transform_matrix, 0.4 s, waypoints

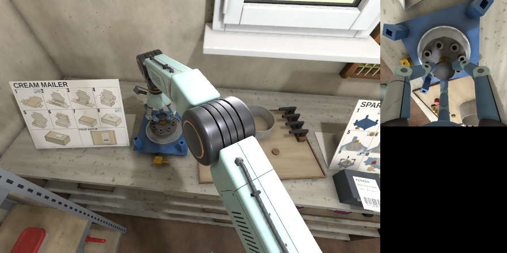R 456 506 960, 0 0 -100, 86 -50 0, 36, tips 0 -25 144, 23 14 145, -21 14 144. Base. Camera 39 234 1545, 56 20 -81, 33 -94 0
matrix: 0.503 0.865 -0.001 0.456 0.865 -0.503 0.000 0.506 0.000 -0.001 -1.000 0.960; gripper: 0.036; thumb: 0.000 -0.025 0.144; index: 0.023 0.014 0.145; middle: -0.021 0.014 0.144
base: 0.000 0.000 0.000

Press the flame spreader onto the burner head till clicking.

matrix: 0.502 0.865 0.015 0.456 0.865 -0.503 0.006 0.507 0.012 0.010 -1.000 0.957; gripper: 0.021; thumb: 0.000 0.013 0.118; index: -0.024 -0.014 0.099; middle: 0.024 -0.013 0.100
